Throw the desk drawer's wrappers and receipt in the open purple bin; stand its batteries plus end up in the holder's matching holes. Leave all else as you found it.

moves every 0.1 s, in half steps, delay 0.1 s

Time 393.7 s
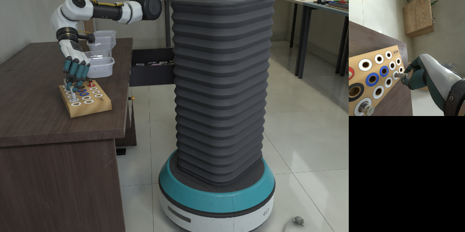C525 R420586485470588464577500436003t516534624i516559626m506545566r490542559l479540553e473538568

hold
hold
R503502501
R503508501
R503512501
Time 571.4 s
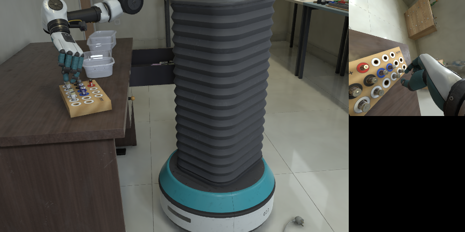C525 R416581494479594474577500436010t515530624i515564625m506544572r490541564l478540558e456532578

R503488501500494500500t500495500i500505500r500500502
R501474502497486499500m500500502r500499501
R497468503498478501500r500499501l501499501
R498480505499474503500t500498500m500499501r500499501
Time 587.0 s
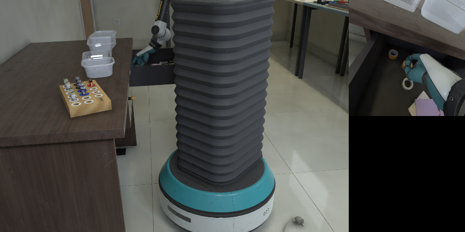C525 R454633678494597475401498514000t533578594i529610621m505540564r490537559l478538555e500510691

R516492517515466519500
R517488519520452524500
R514486516524440524500
R509484511528434523500
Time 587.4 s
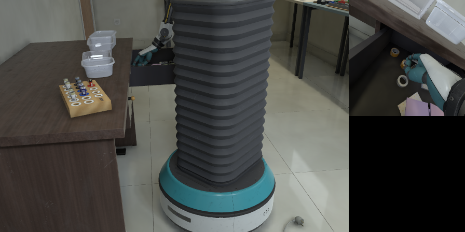C525 R457632682487598484402485485000t533578594i529610621m505540564r490537559l478538555e510512690

R507486506532428517500
R506486504534422513500
R508488503535416509500
R511490504534412507500
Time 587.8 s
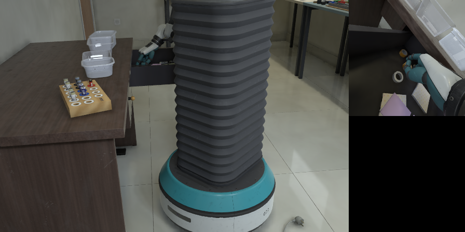C525 R458630685482598500429487431000t533578594i529610621m505540564r490537559l478538555e512513690

R515492504532408503500
R519492503530406499500
R522492505528404494500
R526492510526404490500
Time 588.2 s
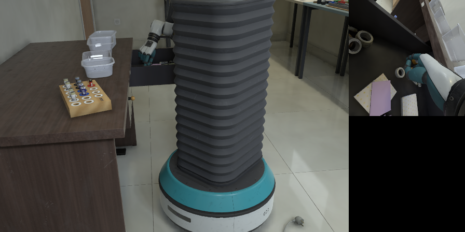C525 R461630686481598507476503403000t533578594i529610621m505540564r490537559l478538555e507512691

R530492513524402489500
R531492515522400486500
R532492518521400484500
R530492524520400482500
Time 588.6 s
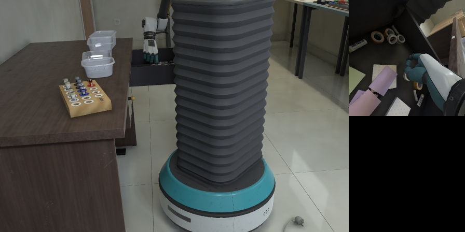C525 R467629690482598511541517410000t533578594i529610621m505540564r490537559l478538555e497509691

R530494528518400481500
R529494531518400481500
R526496534518400481500
R523496536516400482500
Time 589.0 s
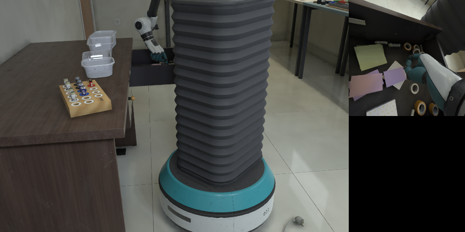C525 R473629697486598513589518458000t533578594i529610621m505540564r490537559l478538555e489508690

R520498539515402480500
R519500542514402478500
R517502543517402479500
R516504545517404479500
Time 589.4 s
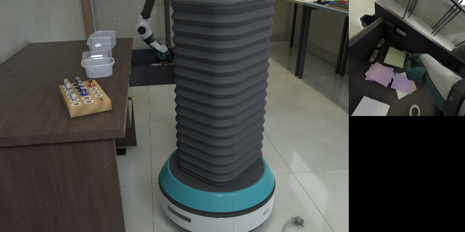C525 R477630706490598515597507522000t533578594i529610621m505540564r490537559l478538555e486509689

R518508545519410483500
R517512543520416487500
R517514534518428492500
R512514523515442495500
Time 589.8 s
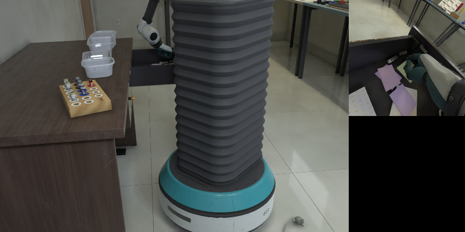C525 R481633716488597522567491574000t533578594i529610621m505540564r490537559l478538555e491514688

R510512513510458498500
R510510507507470501500
R505504502504484500500
hold
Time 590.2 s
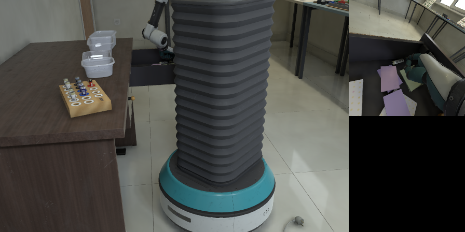C525 R482635718484596524552488584000t533578594i529610621m505540564r490537559l478538555e496517688

hold
R501498497500500500500
hold
R501496497
hold
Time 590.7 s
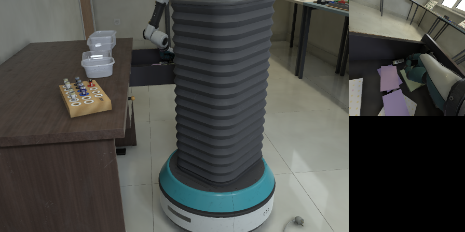C525 R482635718484596524552488584000t533578594i529610621m505540564r490537559l478538555e496517687

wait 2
R500506509
R499516518
R502522519
R501520513
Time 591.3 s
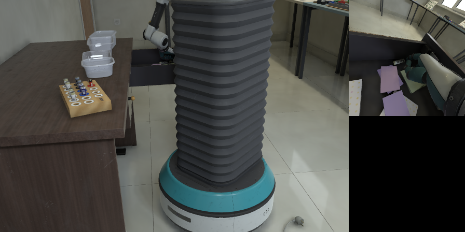C525 R482637720484596524552488584000t533578594i529610621m505540564r490537559l478538555e497520686

R500514504
R498508501
R495504498
R492502497
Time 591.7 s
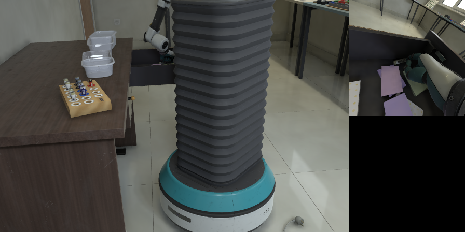C525 R481641722484596524552488584000t533578594i529610621m505540564r490537559l478538555e498523684

R487500495
R485498496
R485496496
R489496494
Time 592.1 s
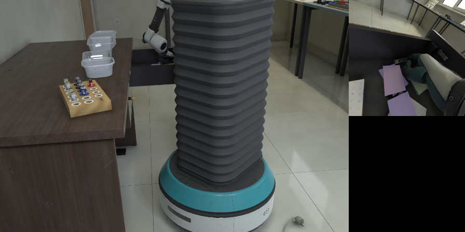C525 R479641721484596524552488584000t533578594i529610621m505540564r490537559l478538555e496524683

R493494494
R498490495
R500480496
R500472496
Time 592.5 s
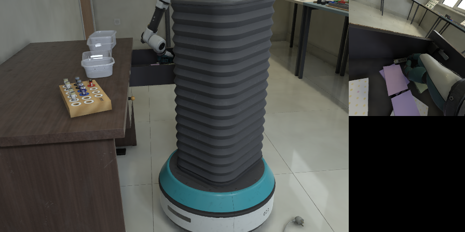C525 R478641720484596524552488584000t533578594i529610621m505540564r490537559l478538555e496523684

R501466497
R502464495
R503474497
hold
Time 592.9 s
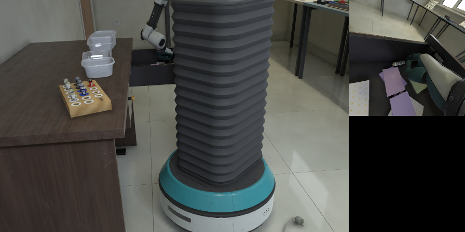C525 R478635720484596524552488584000t533578594i529610621m505540564r490537559l478538555e494517687

hold
R499496498
hold
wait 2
R499474498
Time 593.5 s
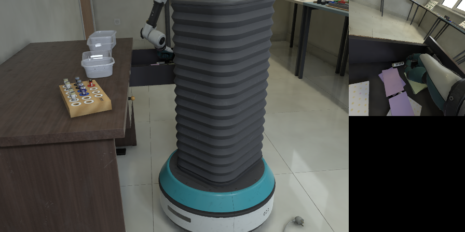C525 R478635720484596524552488584000t533578594i529610621m505540564r490537559l478538555e494517687

R501452493
R509446465497508497500
R517456431494516492500
R526482396490522487500
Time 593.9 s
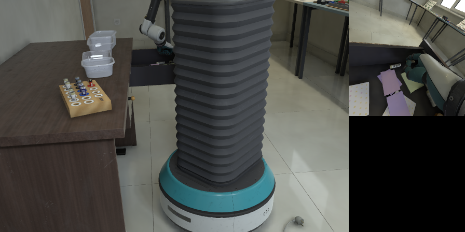C525 R480626714487597522556488582000t533578594i529610621m505540564r490537559l478538555e489508690

R533504378487524482500
R536516376485526481500
R539516386485526481500
R534514406487524486500
